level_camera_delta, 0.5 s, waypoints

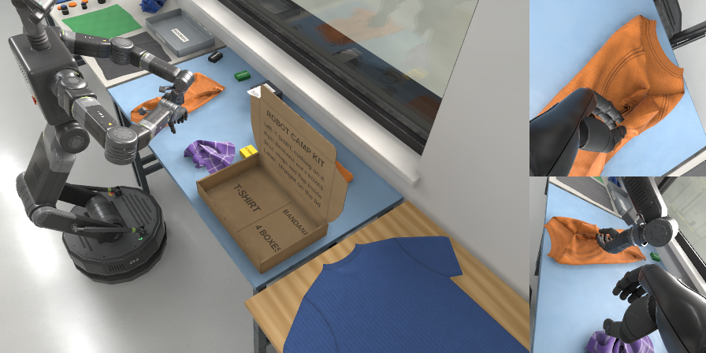R -367 1244 1433, 0 99 10, 1 -10 99, 40, tips 15 19 124, 21 74 125, 4 74 125, -12 75 122, -28 77 109. L -468 1322 1713, -66 36 66, -11 -91 39, 0, tips 17 -46 122, 21 -60 126, 4 -54 124, -12 -51 122, -28 -53 110. Base. Camera 1385, 0 74 68, 100 -1 0

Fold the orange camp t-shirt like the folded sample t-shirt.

R500500500500500500499t500500500i500500500m500501500r500500500l500500500 L504502496500500499501t502474486i499521492m500506497r500499500l500500500 B500500500
